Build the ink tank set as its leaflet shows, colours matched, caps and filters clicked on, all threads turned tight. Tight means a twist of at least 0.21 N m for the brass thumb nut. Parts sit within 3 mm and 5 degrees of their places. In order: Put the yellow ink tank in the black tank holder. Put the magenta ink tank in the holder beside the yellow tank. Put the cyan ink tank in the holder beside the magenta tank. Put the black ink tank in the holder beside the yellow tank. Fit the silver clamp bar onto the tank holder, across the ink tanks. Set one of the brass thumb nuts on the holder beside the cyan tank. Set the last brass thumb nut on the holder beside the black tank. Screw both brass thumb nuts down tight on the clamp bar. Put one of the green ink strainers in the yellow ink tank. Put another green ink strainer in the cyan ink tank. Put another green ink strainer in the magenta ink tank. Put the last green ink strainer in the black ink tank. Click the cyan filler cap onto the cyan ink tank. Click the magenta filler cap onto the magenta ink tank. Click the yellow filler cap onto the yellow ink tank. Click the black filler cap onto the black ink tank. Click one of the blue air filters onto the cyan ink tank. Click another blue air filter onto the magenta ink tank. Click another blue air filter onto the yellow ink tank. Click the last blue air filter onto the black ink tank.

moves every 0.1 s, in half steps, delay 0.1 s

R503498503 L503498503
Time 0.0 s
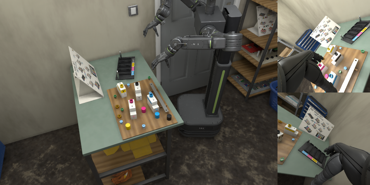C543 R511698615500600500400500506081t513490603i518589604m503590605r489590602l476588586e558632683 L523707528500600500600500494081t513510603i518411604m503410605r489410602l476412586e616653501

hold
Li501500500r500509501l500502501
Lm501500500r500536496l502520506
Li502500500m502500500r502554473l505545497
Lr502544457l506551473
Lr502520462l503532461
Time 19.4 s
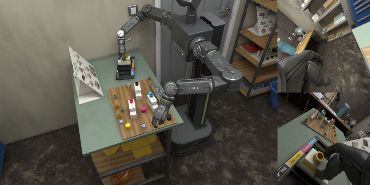C543 R451758634500600501501501400040t513510605i520563605m505563605r492536547l482535542e508681684 L512723426500600500561500579039t513486604i520435605m505435605r492466556l482467550e603674447

R500480500t500496499i500505500m500506500r500499501l500499501
R500466500t500493499i500510500m500510500l501498502
R498446491t500489500i500515500m500514500r500500504l500499503
R494430477500498500500t500487500i500517500m500517500r500499503l501499505e497480500
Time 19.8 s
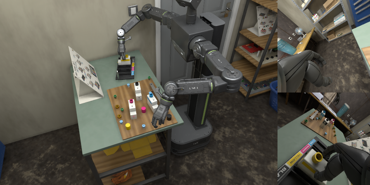C543 R451755634500600501501501400050t513506604i520568605m505569605r492535547l482534543e509680685 L512723426500600500561500579039t513486604i520435605m505435605r492466556l482467550e603674447

R481434443t500486499i500513500m500516500r500499506e473480483
R470450408l500500503e445482460
R464472379499496498500i500504499r500499504l500500501e426486439
R464484363t500499500l500500501
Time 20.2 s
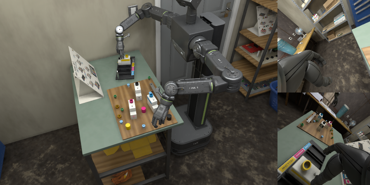C543 R449746627500600501502501400081t512490603i520586605m505588606r492534553l482533548e506678683 L512723426500600500561500579039t513486604i520435605m505435605r492466556l482467550e603674447

R476494356500496500500m500501500l500500501
R492496353
R512498352498496501500l500499501e440492425 Le500504500
R529498354e446488425
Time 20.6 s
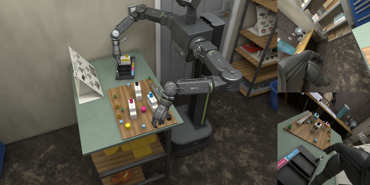C543 R444744606501600501504501400081t512489603i520589604m505589606r492533555l482533549e495676672 L512723426500600500561500579039t513486604i520435605m505435605r492466556l482467550e603674447

R543500355498496501500
R551500358498496501500
R559500362498496501500
R565500363e460480414
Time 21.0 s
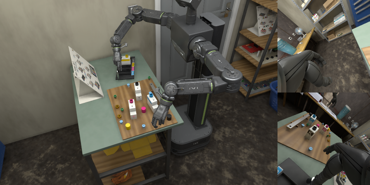C543 R448744583501600501506501400081t512489603i520589604m505590606r492533555l482532550e487674661 L512723426500600500561500579039t513486604i520435605m505435605r492466556l482467550e603674447

R568500366497496500500e462478407
R566498364497496500500e464474397
R559498362497494500500
R548498358
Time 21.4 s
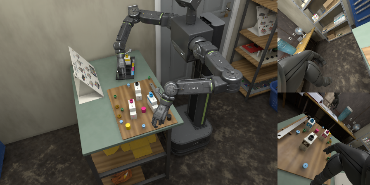C543 R458744562501600501508501400081t512489603i520589604m505590606r492533555l482532550e481671647 L512723426500600500561500579039t513486604i520435605m505435605r492466556l482467550e603674447

R539500356498496501500
R532500354498496501500e485506364
R528500352e494512362
R525500352496496501500e504516364
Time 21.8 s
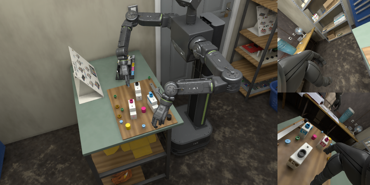C543 R464744540501600501510501401081t512489603i520589604m505590606r492533555l482532550e477670628 L512723426500600500561500579039t513486604i520435605m505435605r492466556l482467550e603674447

R525500352496496501500
R523500353
R523498356498496501500
R523500361498496501500
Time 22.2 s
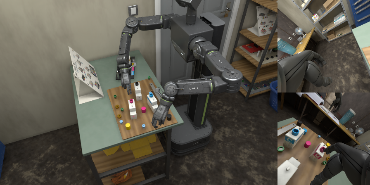C543 R468745517501600500513500401081t512489603i520589604m505590606r492533555l482532550e478673607 L512723426500600500561500579039t513486604i520435605m505435605r492466556l482467550e603674447

R520510387
R516522416e539560416
R510522453
R503516479
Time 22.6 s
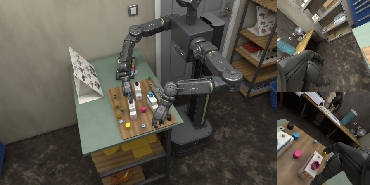C543 R471746498501600501515500401081t512489603i520589604m505590606r492533555l482532550e484680589 L512723426500600500561500579039t513486604i520435605m505435605r492466556l482467550e603674447

hold
hold
hold
hold
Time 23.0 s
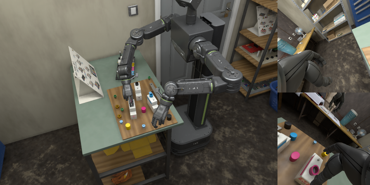C543 R471748495501600500514500401081t512489603i520589604m505590606r492533555l482532550e485684586 L512723426500600500561500579039t513486604i520435605m505435605r492466556l482467550e603674447

hold
hold
R501498507
hold
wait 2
